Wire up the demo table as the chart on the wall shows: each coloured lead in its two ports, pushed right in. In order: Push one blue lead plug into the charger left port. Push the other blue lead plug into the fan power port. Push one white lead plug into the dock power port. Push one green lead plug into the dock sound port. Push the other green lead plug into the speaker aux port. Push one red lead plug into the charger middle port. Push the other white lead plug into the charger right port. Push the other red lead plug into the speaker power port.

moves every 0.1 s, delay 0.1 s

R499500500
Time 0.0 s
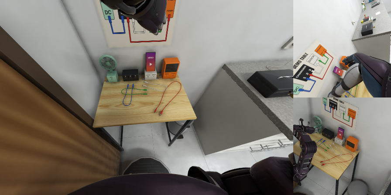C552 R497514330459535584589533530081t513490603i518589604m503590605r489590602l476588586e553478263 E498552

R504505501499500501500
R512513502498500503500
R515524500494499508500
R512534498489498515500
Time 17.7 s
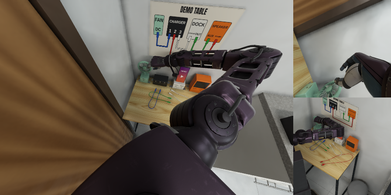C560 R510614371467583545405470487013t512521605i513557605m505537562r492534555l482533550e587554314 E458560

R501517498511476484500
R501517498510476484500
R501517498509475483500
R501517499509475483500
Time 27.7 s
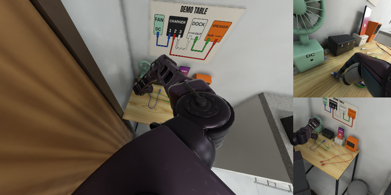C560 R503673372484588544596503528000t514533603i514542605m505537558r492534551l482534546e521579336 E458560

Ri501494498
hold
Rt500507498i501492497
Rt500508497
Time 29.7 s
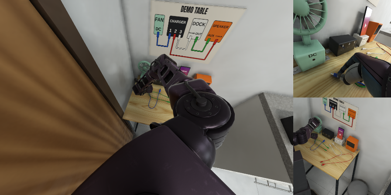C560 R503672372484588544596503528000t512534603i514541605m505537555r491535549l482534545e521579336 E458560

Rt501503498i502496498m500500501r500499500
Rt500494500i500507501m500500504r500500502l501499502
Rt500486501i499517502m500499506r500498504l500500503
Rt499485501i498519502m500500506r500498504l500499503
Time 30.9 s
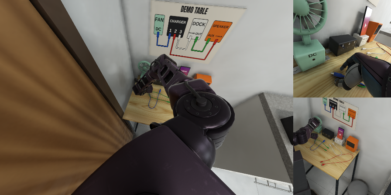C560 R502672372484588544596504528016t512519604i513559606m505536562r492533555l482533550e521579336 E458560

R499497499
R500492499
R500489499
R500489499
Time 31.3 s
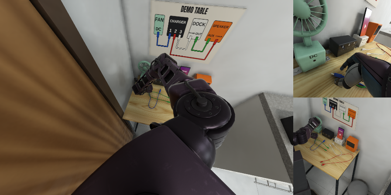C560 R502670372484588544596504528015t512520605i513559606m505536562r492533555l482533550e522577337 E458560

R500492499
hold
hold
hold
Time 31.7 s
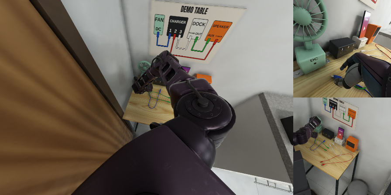C560 R502668372484588544596504528015t512520605i513559606m505536562r492533555l482533550e523575338 E458560

hold
Rt500501500
hold
hold
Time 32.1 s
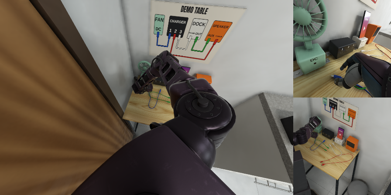C560 R502668372484588544596503528014t512521605i513559606m505536562r492533555l482533550e523575338 E458560

hold
R504493497501504500500
R510487496501509500500
R519487494502515500500
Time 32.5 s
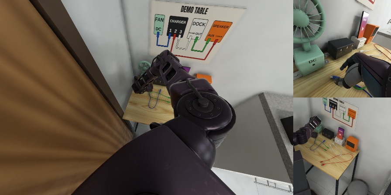C560 R504666372486588545597503524014t512521605i513559606m505536562r492533555l482533550e524575338 E458560

R527491491503521500500
R534496489503525500500
R537501489503526499500
R533505490503523499500
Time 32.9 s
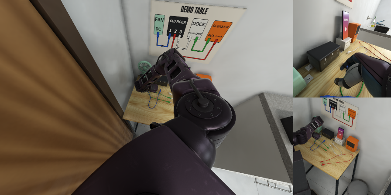C560 R519664368504586551599503488014t512521605i513559606m505536562r492533555l482533550e531574338 E458560

R529508491502520500500
R520511493501514500500
R512511495501508500500
R505507497
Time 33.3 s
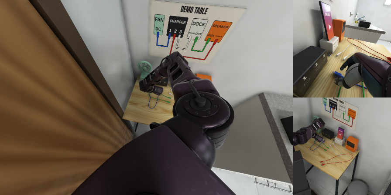C560 R528668365514585551594503467014t512521605i513559606m505536562r492533555l482533550e533576337 E458560

hold
R500500499
hold
R500500499
R502505500500501500500
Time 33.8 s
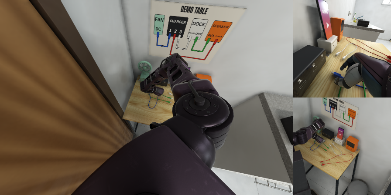C560 R529669365515585551594504466014t512521605i513559606m505536562r492533555l482533550e533578337 E458560

R503510500
R502510500500501500500
R501508499
R500505499
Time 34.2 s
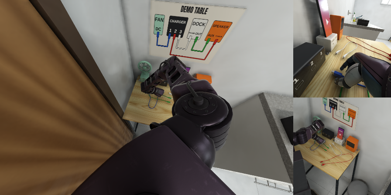C560 R530673366516585551593504465014t512521605i513559606m505536562r492533555l482533550e532580335 E458560

hold
R500500499
Ri499499500
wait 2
Rt500506500i500495500
hold
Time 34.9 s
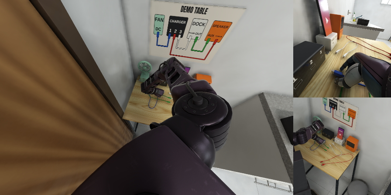C560 R530674366516585551593503465014t512521605i513558606m505536562r492533555l482533550e531581335 E458560

Ri500495500
Rt500505500i500494500
Rt500505500
Rt500505500i500494500
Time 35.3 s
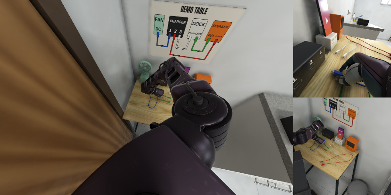C560 R530674366516585551593503465003t512529605i513552606m505536562r492533555l482533550e531581335 E458560

Rt500505500i501493500
Rt500505500i501493500
Rt500503499
Rt501510496i502488495m500500499r500501499l500500499
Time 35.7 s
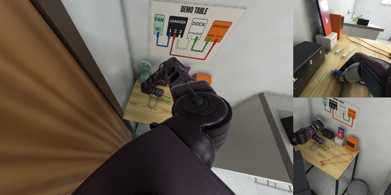C560 R530674366516585551593503465000t512532605i513549607m505536562r492533555l482533550e531581335 E458560

Rt502519491i504479490m500500497r500500498l500500498
Rt503522490i504478489r500500497l501500498
Rt502515494i503485494m500500497l501501498
Rt502511496i502488496m500500497r500500498l501501498
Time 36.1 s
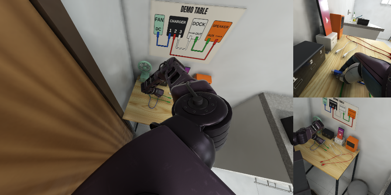C560 R530674366516585551593504465000t512533604i514547606m505536559r492534553l482533548e531582335 E458560

Rr500500498
Rm500500497r500500498l500500498
Rr500500498l500500498
hold
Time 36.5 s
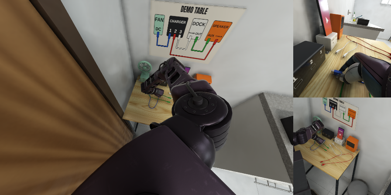C560 R530674366516585551593504465000t512532604i513548606m505537555r492534550l482534545e531582335 E458560

Rt502512496m500500498r500500498l500500498
R499494499499500501500
R499484499498500503500
R499477499495501508500m500501499r500501499l500501499
R499476500491503516500t502513495i502486495m500501499
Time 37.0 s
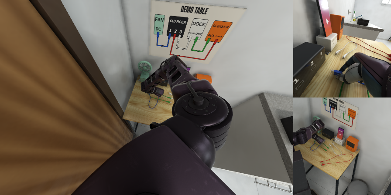C560 R530671365514586549593505465000t512532604i513548606m505537554r492533549l482534544e534579336 E458560

R498479500489504522500t503515494i503484493
R497484499490504526500t503518493i504482492r500501499
R496488499492505529500t503520492i504480491
R495492499494505530500t503522490i504478490
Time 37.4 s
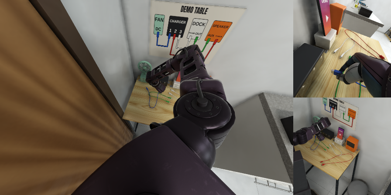C560 R528662365485592535585531457000t513532604i513547606m505538553r492535548l482535543e554566336 E458560

R495496499498505530500t504524488i505476488r499501499
R495499499501506530500t504524489
R495501499505507530500
R494503500508507529500
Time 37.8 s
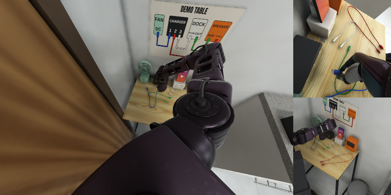C560 R524660365449578537560563450000t512533604i513547606m505538553r491536547l482535543e567563330 E458560

R495503500510507524500
R497503500510506517500
R497503499508504512500
R497504499507503510500
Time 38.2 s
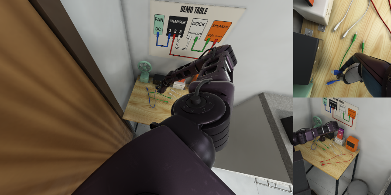C560 R522661366433555550534582455000t512533604i513547606m505538553r491536547l482535543e570563328 E458560

R496504499507503510500t503516493i503482492m500500499r500501500e504508495
R495504499507503509500t503511497i502488496e509515488
R496503499507502507500t502511496e512519485
R497503499507502506500t503512496i500486495e512520483
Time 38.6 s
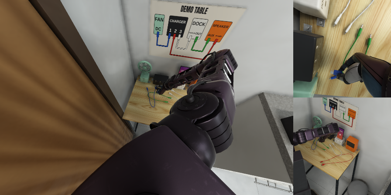C560 R520662367429538559519591463000t513533604i515548606m505538552r491536547l482535543e574569323 E458560

R497503500507503506500t503511496i501487495
R499503502507503506500t503512496i502486495
R499503502507503506500
R498504503509503506500i502488496
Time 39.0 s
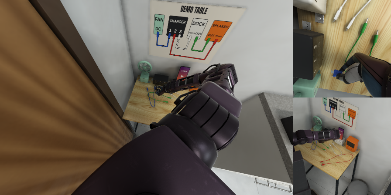C560 R520663368428527564510595471000t513532605i513548606m505538552r491536547l482535543e577576317 E458560

R498507508513505508500i502487495
R499510513514506509500t502515494i503485494
R501511515t502517493i503482492
R501508515503501502500t503519491i504480491
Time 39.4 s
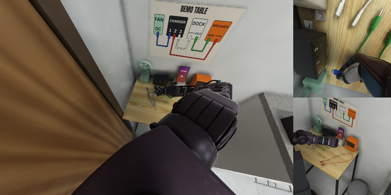C560 R519666372431507572497599488000t513533605i514548606m505538552r491536547l482535543e576592307 E458560

R500504511t502515494i500483493
Rt504511496i498487495
R499499499i501488496
Ri502488496
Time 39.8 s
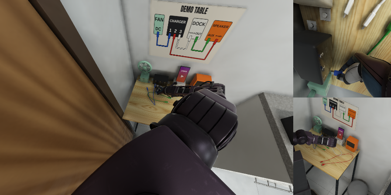C560 R520668376431505572496599489000t512532604i513548606m505538552r491536547l482535543e574592308 E458560

hold
hold
R498500500
hold
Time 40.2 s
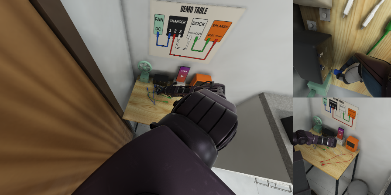C560 R520668376431505572496599489000t514533604i513548606m505538552r491536547l482535543e574592309 E458560

hold
R499499501504500495500
R499498504508500491500
R500498504507500491500
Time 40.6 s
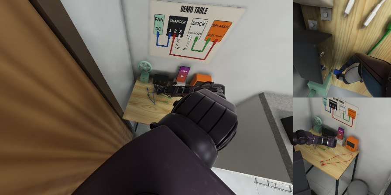C560 R520668376431506572499600491000t514533604i513548606m505538552r491536547l482535543e574593307 E458560

R500499502505500494500t501511496i502487495
hold
R499500500501501499500
hold
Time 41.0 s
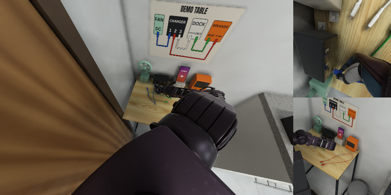C560 R520668377431506572508600499000t514532604i513548606m505538552r491536547l482535543e574597303 E458560

hold
R500499500
R501499502
R500499503
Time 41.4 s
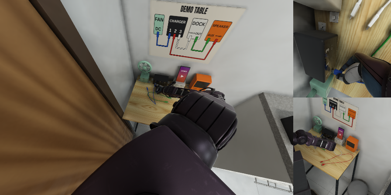C560 R520667378432506573508600499000t514532604i513548606m505538552r491536547l482535543e574597303 E458560

R499499502
R500499502
R500499503t501512496i503486495
R500499504t501515494i503483493
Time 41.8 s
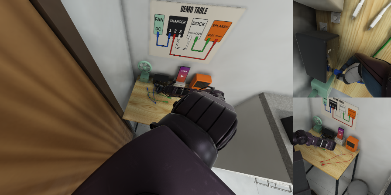C560 R520667379432506573508600499000t513533604i513548606m505538552r491536547l482535543e573596305 E458560

R500499505t502517493i503481492
R500498506t503519492i504479490
R500497507t504521491i504476489
Rt505522490i504474487
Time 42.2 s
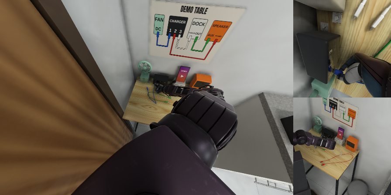C560 R520667380432507573508600499000t512534604i515548606m505538552r491536547l482535543e573596306 E458560

hold
hold
R501497505t507526487i507469483
R501497506t507527486i507468482
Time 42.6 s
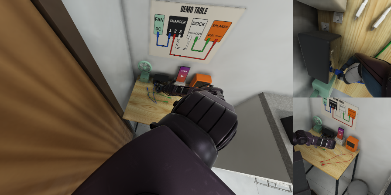C560 R521667381431507573508600499000t511534604i513548606m505538552r491536547l482535543e573595307 E458560

R501497507t507527485
R501497507
R501497507
hold
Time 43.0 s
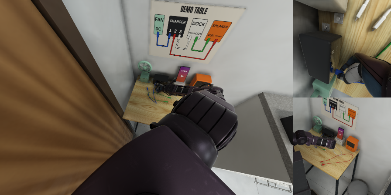C560 R521667381431507572508600499000t511535603i513549606m505538552r491536547l482535543e573595308 E458560

hold
Rt508528484i508464478
R501497508t508529483i508464477
Ri508464478
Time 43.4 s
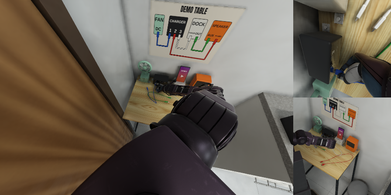C560 R521667381431507572508600498000t511535603i513549606m505538552r491536547l482535543e573595308 E458560

Rt508529483
R500497505
R500497505
hold
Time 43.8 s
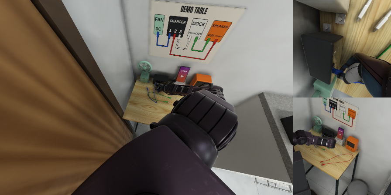C560 R521667382431507572508600499000t512535603i513549606m505538552r491536547l482535543e573594309 E458560

hold
R500499502t504516493i504480492
R499501499t501500500i500499500
R500501498t500498500i500502500
R502499496t500497500i500504500
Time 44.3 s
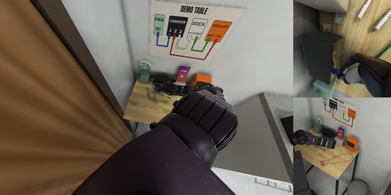C560 R521667381432506573508600499000t512533604i513550607m505538552r491536547l482535543e573595307 E458560

R504497493t500491500i499509499m500500502r500500501l500500501
R506494491t501488500i500509498m500499506r500498505l500499503
R503487488t501491500i500505499m500499504r500499503
R498480486499499499500i500501500m500499506r500498505l501499504e516494486
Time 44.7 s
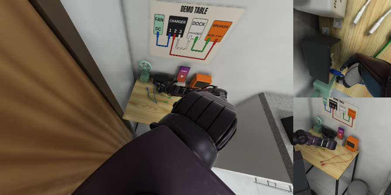C560 R523665378432506573509600499011t512524604i513558605m505537556r491535550l481534545e575595304 E458560

R492475485492496495500i500499500m500500505r500500503l500500503e517480500
R486475486485493489500t500500501i500498500e512463522
R483481490483489484500r500500502e500457539
R485487494484487482500m500500501l501500501
